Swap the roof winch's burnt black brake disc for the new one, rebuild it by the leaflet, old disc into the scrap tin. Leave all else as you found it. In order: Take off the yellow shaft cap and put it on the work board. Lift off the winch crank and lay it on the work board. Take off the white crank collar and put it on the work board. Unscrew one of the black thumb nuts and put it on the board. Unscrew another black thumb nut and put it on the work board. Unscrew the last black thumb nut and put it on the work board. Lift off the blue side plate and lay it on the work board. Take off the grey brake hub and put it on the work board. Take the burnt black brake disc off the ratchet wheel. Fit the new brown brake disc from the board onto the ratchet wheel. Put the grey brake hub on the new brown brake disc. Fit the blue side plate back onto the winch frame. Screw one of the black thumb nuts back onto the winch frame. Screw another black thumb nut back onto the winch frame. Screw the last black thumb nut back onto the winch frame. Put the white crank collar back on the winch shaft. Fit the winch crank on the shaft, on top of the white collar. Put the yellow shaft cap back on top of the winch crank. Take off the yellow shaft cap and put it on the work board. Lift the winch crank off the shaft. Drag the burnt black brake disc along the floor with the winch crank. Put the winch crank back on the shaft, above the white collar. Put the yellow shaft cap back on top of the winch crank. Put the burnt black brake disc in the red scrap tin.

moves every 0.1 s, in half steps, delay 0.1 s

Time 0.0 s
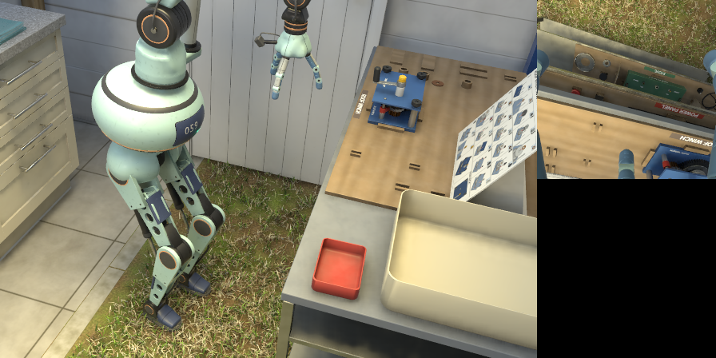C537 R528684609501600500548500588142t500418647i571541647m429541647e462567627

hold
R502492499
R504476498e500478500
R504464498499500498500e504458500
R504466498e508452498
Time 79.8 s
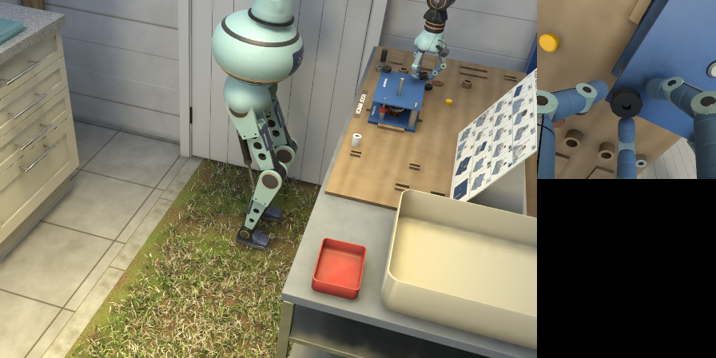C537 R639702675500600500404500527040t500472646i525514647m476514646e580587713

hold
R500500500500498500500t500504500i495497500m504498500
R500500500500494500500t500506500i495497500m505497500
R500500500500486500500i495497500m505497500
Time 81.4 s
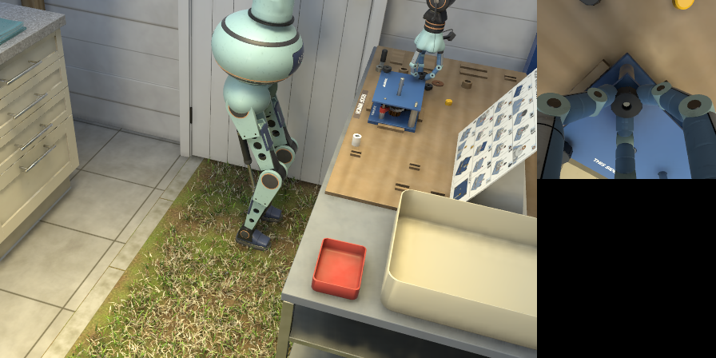C537 R639702676500600500512500401021t500482646i515510646m483508646e580587713

R501498498500390500500i473481480m530488481
R500498500501392498500
R500498500501392498500
R501498498500394500500
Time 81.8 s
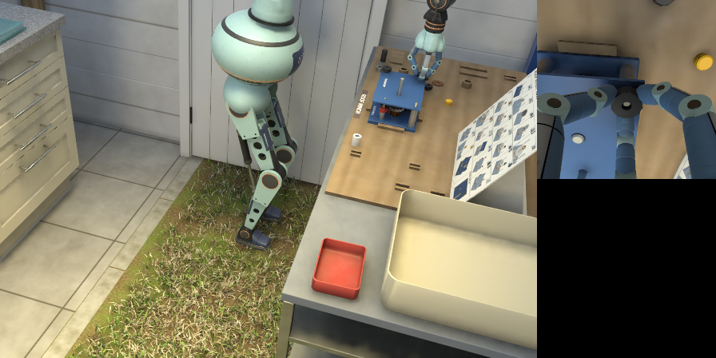C537 R639702676500600501574500433021t500482646i516510646m483508646e580587713

R500498500500394500500
R500498500500392500500
R500498500500390500500
R500498500500392500500
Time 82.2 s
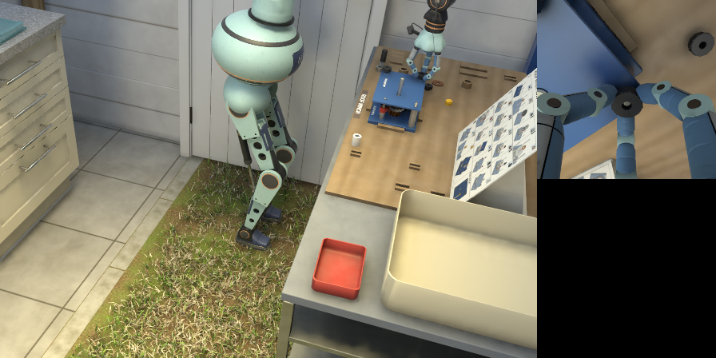C537 R639702675500600500599500517021t500482646i516509647m484508646e580587713

R500498500500394500500i472482479m529489481
R500498500500394500500
R500498500502392501500
R500498500502392501500
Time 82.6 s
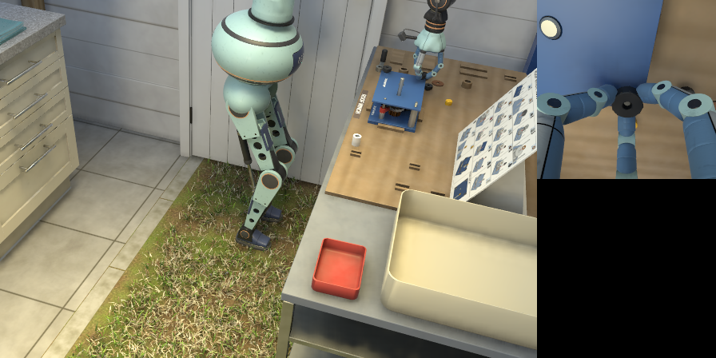C537 R639702675500600500556500583021t500482646i517509647m485509646e580587713

R499498502501392498500
R497498500501390498500
R498498499500394500500
R498498499500392500500
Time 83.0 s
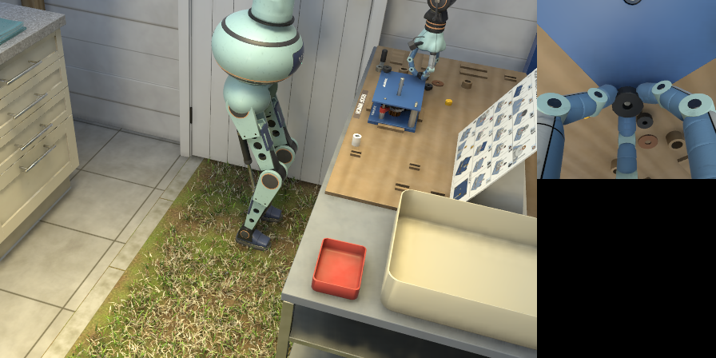C537 R639702676500600500479500598021t500482646i517509647m485510646e580587713

R498498499500400500500
R498498499500436500500
R498498499500478500500
hold
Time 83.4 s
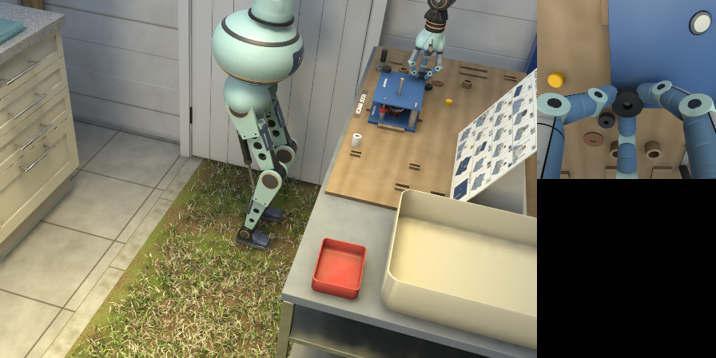C537 R639702676500600500429500570021t500482646i517509647m485510646e581587713

hold
Rt500516492i477486485m522490487
R498500499500504500500t500506498i492495496m508497497
R498500499500508500500t500499500i501500500m499500500
R498500499500520500500t500497500i502501500m497501500
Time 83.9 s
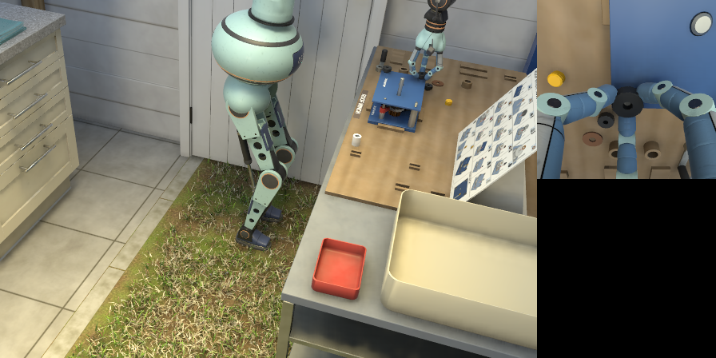C537 R639702676500600500429500571022t500481646i517510647m484510647e581587713

R498500499500556500500t500495500i504502500m496502500
R498500499500592500500t500493500i506504500m494503500
R500500500500606500500t500494500i504503500
R500500500499610502500t500497500
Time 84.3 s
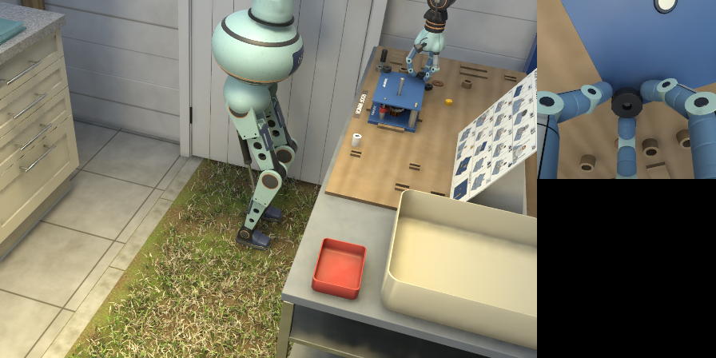C537 R639702675500600500461500592031t500476646i521511647m480512647e580587713

R500500500499612502500m499500500
R500500500498610499500
R500500500498612499500
R500500500500610500500
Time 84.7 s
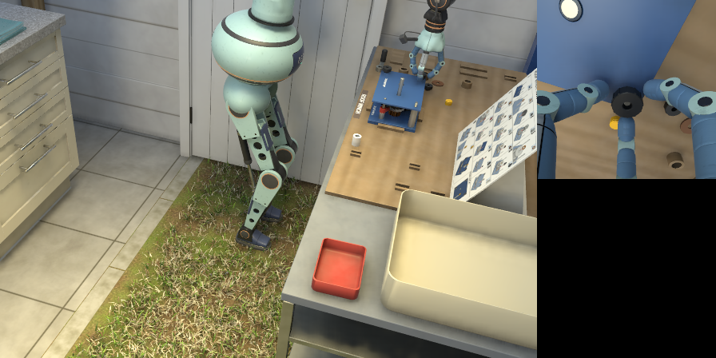C537 R639702675500600500551500586038t500473646i523513647m477513647e580587713

R500500500502610501500
R500500500500610500500
R500500500499612502500
R500500500499610502500
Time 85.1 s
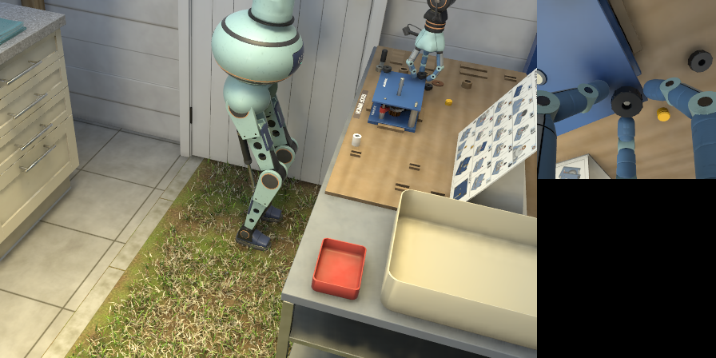C537 R639702675500600500598500520038t500473646i523513647m477513647e580587713

R500500500500610500500
R500500500500608500500
R500500500500610500500
R500500500498610499500
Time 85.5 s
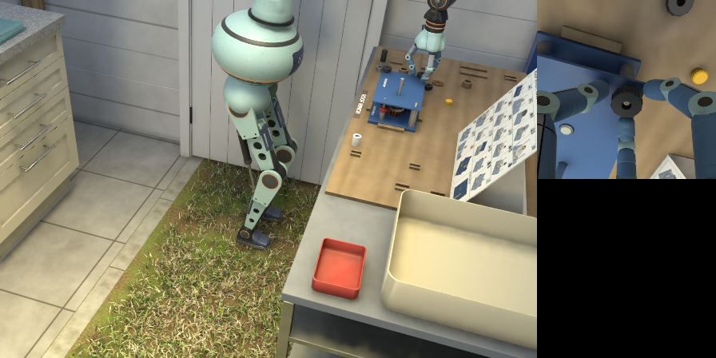C537 R639702676500600501581501441038t500473646i523513647m477513647e580587713

R500500500498612499500
R500500500500610500500
R500500500500612500500
R500500500499610502500
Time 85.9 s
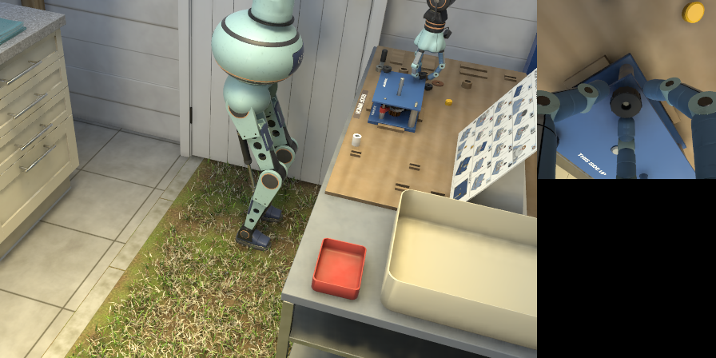C537 R639702676501600500521500402038t500473646i523513647m477513647e580587713

R500500500499612502500
R500500500500610500500
R500500500500612500500
R500500500500610500500
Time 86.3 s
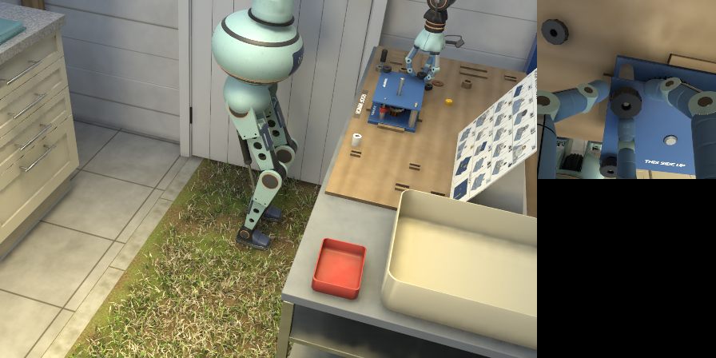C537 R639702676500600500442500419038t500473646i523513647m477513647e580587713

R500500500499612502500
R500500500497610500500
R500500500498610499500
R500500500500604500500
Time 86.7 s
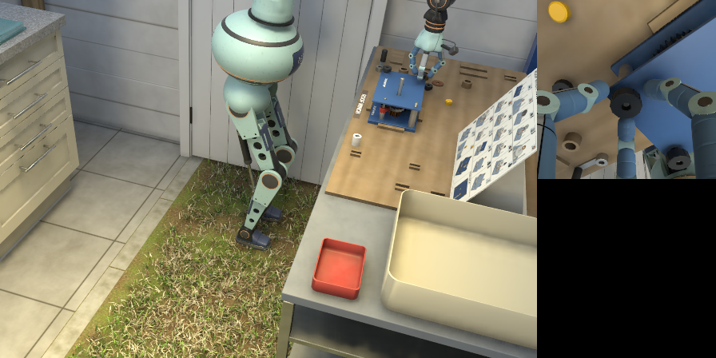C537 R639702675500600500400500499038t500473646i523513647m477513647e580587713

R500500500500564500500
R500500500500522500500
hold
hold
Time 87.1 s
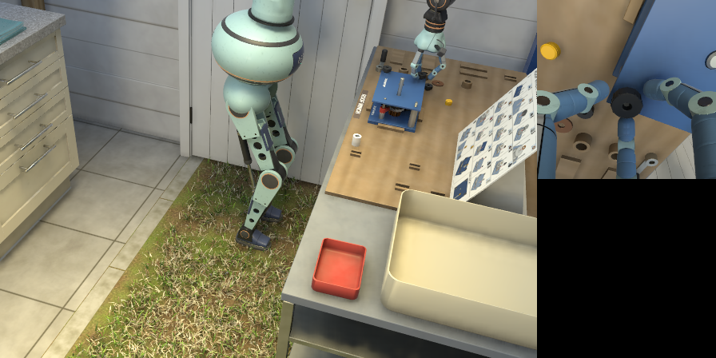C537 R639702675501600500407501537038t500473646i523513647m477513647e580587713

Rt500504501i495497500m505497500
hold
R500500500500498500500t500505500i495497500m505497500
R500500500500494500500t500506500i494497500m505497500
R500500500500486500500t500506500i495497500m505497500
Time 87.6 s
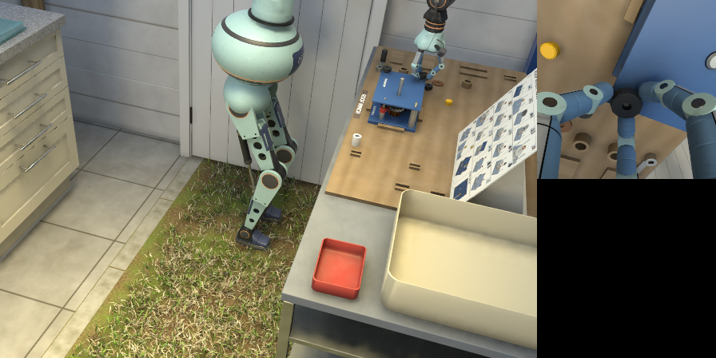C537 R639702675501600500407501536027t500478647i519511647m481511647e580587713

R500500500500472500500t500506499i499499499m501500499
R500500500500438500500t500503498i495497497m505498497
R500502500500406500500t500507496i490494494m511495494
R500500500500394500500t500511494i485491492m516492492
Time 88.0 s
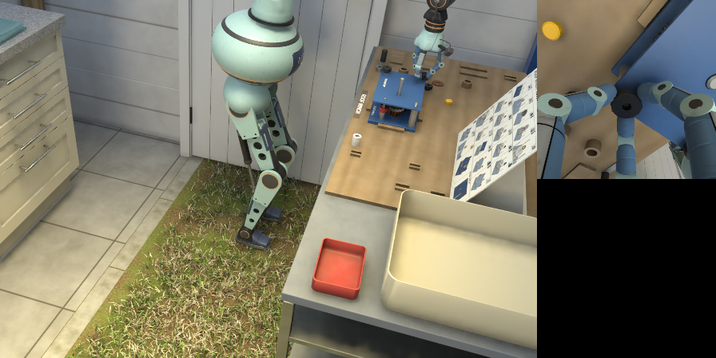C537 R639702675500600500400500502024t500481647i517510647m482510647e580587713

R500500500500390500500m516492492
R499498502500390500500
R499498502500392500500
R500498500500390500500
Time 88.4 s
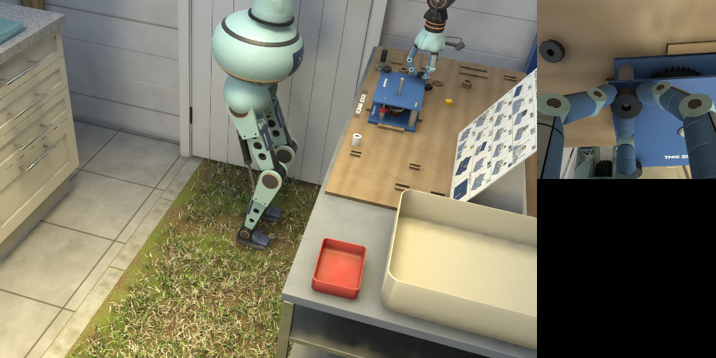C537 R639702676500600500430500428022t500481646i516509646m483509646e580587713

R500498500501390498500
R498498499503390500500
R498498499500390500500
R498498499500390500500
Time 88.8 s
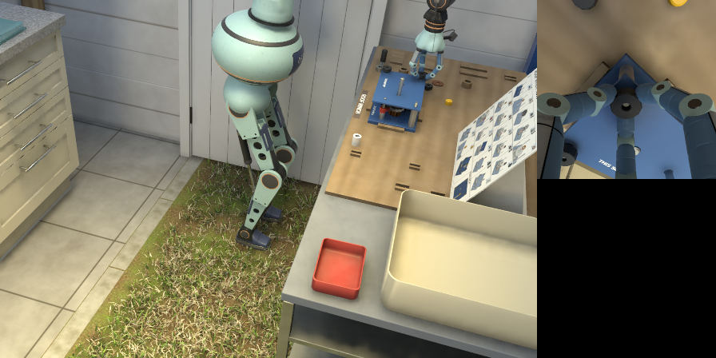C537 R639702676500600500505500400022t500481646i516509646m483509646e580587713

R498498499500390500500
R498498499500390500500
R498498499500392500500
R500498497500392500500
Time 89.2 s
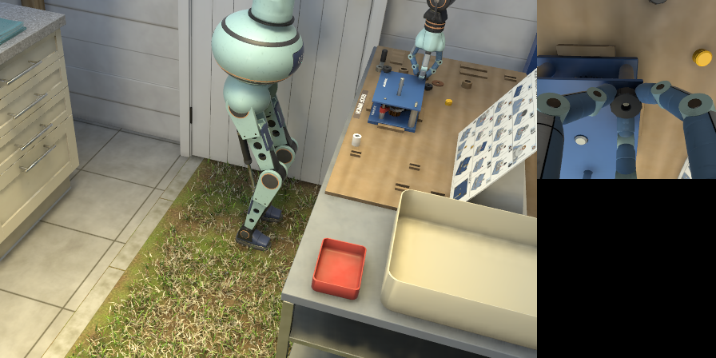C537 R639702676500600500577500436022t500481646i516508646m483509646e580587713

R500498497500388500500
R501498498500390500500
R501498498500390500500t500511495i485494493m515493493
R501498498500390500500
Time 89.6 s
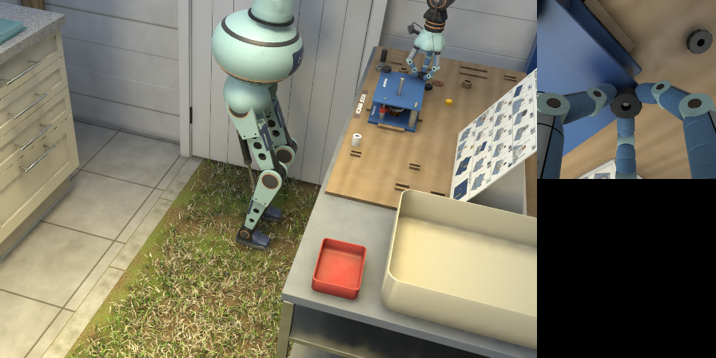C537 R639702676500600500599500513022t500481646i517508646m483509646e580587713

R501498498500390500500
R501498498500390500500
R501498498500392500500
R501498498500390500500
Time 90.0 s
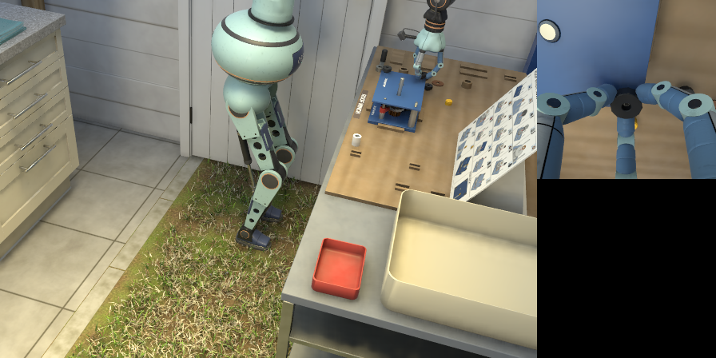C537 R639702676500600500566500575022t500481646i516509646m483509646e580587713

R501498498500390500500
R503498500500390500500
R503498500501392498500
R502498501501390498500
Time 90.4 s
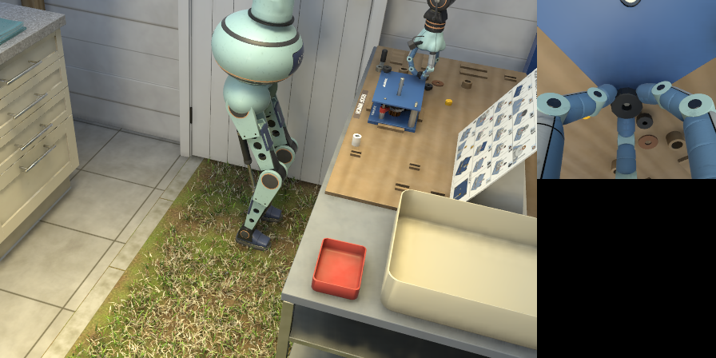C537 R639702675500600500479500598022t500481646i516509647m483509646e580587713

R502498501500398500500
R502498501500436500500
R502498501500476500500
hold
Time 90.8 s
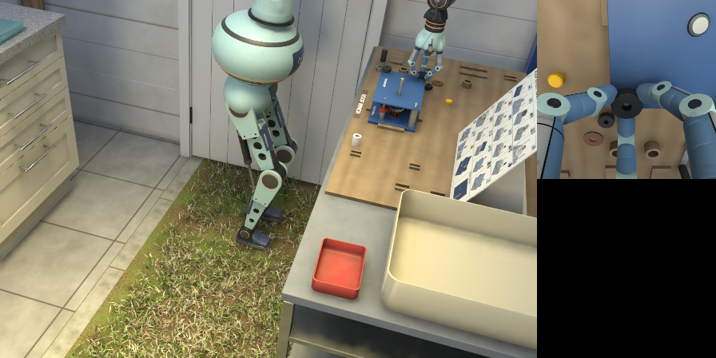C537 R639702675500600500428500570022t500481646i516509647m483509647e580587713

hold
Rt500508497i489495495m512494495
R502500501500504500500t500503499i496498499m504498499
R502500501500510500500t500499500i501500500m499500500
R500500503500520500500t500497500i503501500m497501500
